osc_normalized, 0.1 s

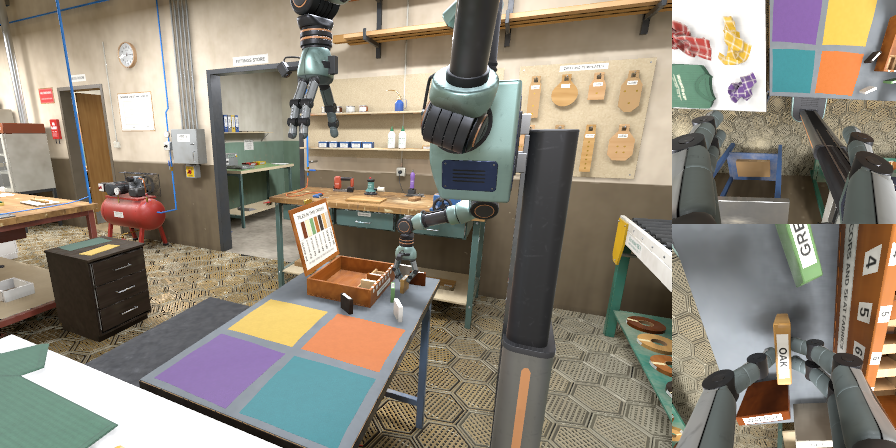R 335 -466 856, 0 0 -100, 100 -4 0, 11, tips 0 -15 145, 12 13 146, -12 13 147. L 315 326 1462, 0 0 -100, 0 -100 0, 126, tips 0 75 145, 12 -74 147, -12 -74 147. Base. Camera -45 986 1458, 42 -87 -24, -90 -44 0

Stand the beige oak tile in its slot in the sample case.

[0.001, -0.003, 0.025, 0.000, 0.001, 0.007, 1.00, 0.000, 0.000, 0.000, 0.000, 0.000, 0.000, 0.000, 0.000, 0.000, 0.000, 0.000, 0.000, 0.000, 0.000, 0.000, -1.00, 0.000, 0.000, 0.000, 0.000, 0.000, 0.000, 0.000, 0.000, 0.000, 0.000, 0.000, 0.000]
